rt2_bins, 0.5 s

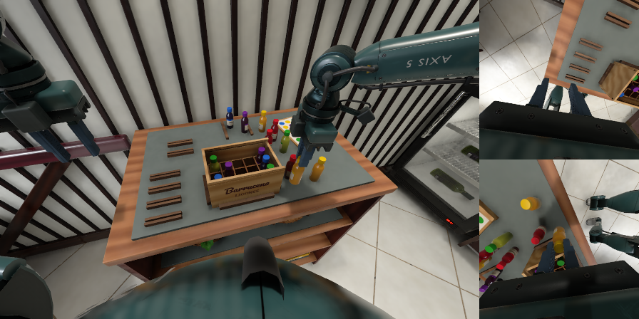R 440 -120 152, 0 0 -100, -100 -8 0, 18. L 336 335 233, 0 0 -100, 42 -91 0, 40. Base. Head 5 45. Camera 110 7 466, 70 6 -71, 9 -100 0

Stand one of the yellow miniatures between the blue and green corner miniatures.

0 128 164 192 128 128 139 255 128 128 128 128 128 128 163 128 128 128 128 128
